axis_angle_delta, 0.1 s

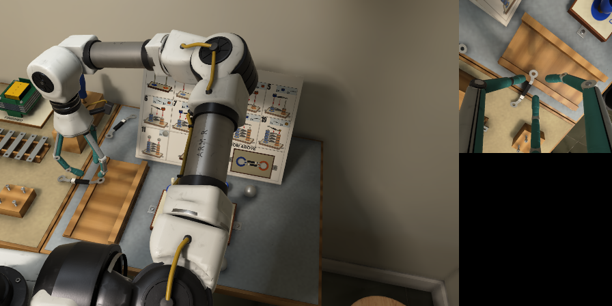R 475 88 77, -1 -10 -100, -100 -1 1, 43, tips 0 -28 200, 24 14 200, -24 14 200. Base. Camera -137 -253 870, 68 0 -74, 10 -99 9

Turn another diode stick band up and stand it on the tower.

position: -0.1 4.3 -2.6; rotation: -0.28 -0.40 -0.87 1.3; gripper: 4.4; thumb: 0.0 0.0 0.0; index: 0.0 0.0 0.0; middle: 0.0 0.0 0.0
base: 0.0 0.0 0.0
